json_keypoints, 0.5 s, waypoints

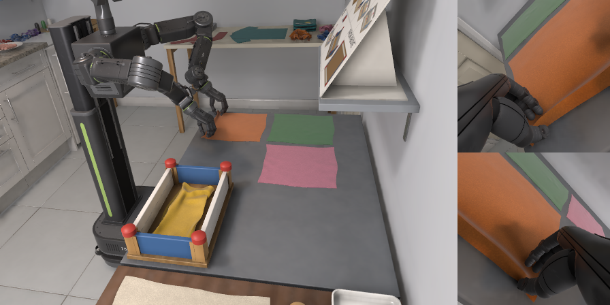R 445 -85 13, 0 0 -100, 100 1 0, 17, tips 13 22 105, 18 51 106, 3 52 105, -10 48 102, -24 49 92. L 448 109 13, 1 0 -100, -100 0 -1, 15, tips 13 -23 104, 18 -50 105, 3 -52 105, -11 -45 102, -23 -50 92. Base. Camera 858 -1335 713, -22 83 -52, 97 21 -7
{"right": {"points": [444.7, -84.8, 133.0, 426.9, -85.4, 12.9, 463.7, -84.9, 13.1], "thumb": [12.9, 22.2, 105.4], "index": [17.9, 51.4, 105.6], "middle": [3.0, 51.7, 105.3], "ring": [-10.2, 48.1, 102.1], "little": [-23.6, 48.5, 91.7]}, "left": {"points": [446.7, 108.6, 132.6, 430.6, 108.7, 12.4, 465.3, 108.8, 12.7], "thumb": [12.6, -23.4, 104.4], "index": [17.9, -49.9, 105.0], "middle": [3.1, -51.6, 105.1], "ring": [-11.0, -45.0, 102.0], "little": [-23.4, -49.6, 91.9]}, "base": [0.0, 0.0, 0.000]}

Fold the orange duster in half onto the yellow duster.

{"right": {"points": [449.4, -85.1, 130.9, 439.9, -85.6, 10.8, 459.9, -85.4, 10.9], "thumb": [12.8, 28.5, 105.0], "index": [17.9, 39.5, 104.9], "middle": [3.0, 41.4, 105.4], "ring": [-10.3, 38.7, 102.3], "little": [-23.1, 40.5, 91.8]}, "left": {"points": [450.8, 108.7, 131.0, 442.2, 108.7, 10.9, 462.2, 108.8, 11.1], "thumb": [12.7, -32.5, 104.5], "index": [17.9, -42.1, 105.0], "middle": [3.2, -43.1, 105.1], "ring": [-10.0, -38.5, 102.3], "little": [-22.6, -40.0, 92.0]}}
